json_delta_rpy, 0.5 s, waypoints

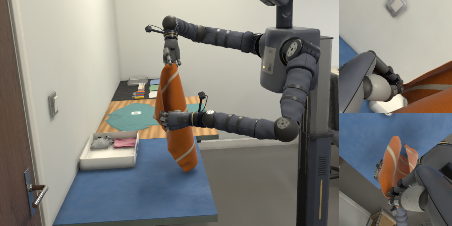R 570 5 487, 5 93 -36, 8 -37 -93, 0, tips 14 40 126, 22 51 126, 4 50 127, -12 47 122, -27 49 109. L 619 55 284, 44 -90 -4, -90 -44 0, 0, tips 15 -40 125, 20 -51 126, 5 -48 126, -12 -47 122, -28 -49 109. Base. Camera 831 1750 748, -14 -96 -26, -99 15 -6

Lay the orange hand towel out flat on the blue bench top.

{"right": {"position": {"x": 0.7, "y": 0.2, "z": 3.0}, "rotation": {"roll": -10.6, "pitch": -0.7, "yaw": 5.8}, "thumb": {"thumb_x": 1.1, "thumb_y": 14.4, "thumb_z": -4.5}, "index": {"index_x": -1.3, "index_y": -9.4, "index_z": -3.5}, "middle": {"middle_x": 0.9, "middle_y": -5.9, "middle_z": -2.8}, "ring": {"ring_x": 0.0, "ring_y": -0.1, "ring_z": 0.0}, "little": {"little_x": 0.1, "little_y": 0.7, "little_z": 0.0}}, "left": {"position": {"x": -7.8, "y": 31.8, "z": 14.9}, "rotation": {"roll": 5.0, "pitch": 1.5, "yaw": -11.1}, "thumb": {"thumb_x": 2.0, "thumb_y": -20.8, "thumb_z": -8.4}, "index": {"index_x": -0.8, "index_y": 12.1, "index_z": -4.7}, "middle": {"middle_x": 0.1, "middle_y": 6.1, "middle_z": -3.3}, "ring": {"ring_x": 0.0, "ring_y": -0.8, "ring_z": -0.8}, "little": {"little_x": 0.1, "little_y": 0.0, "little_z": 0.0}}, "base": {"forward": -0.1, "left": 0.0, "turn_left": 0.0}}
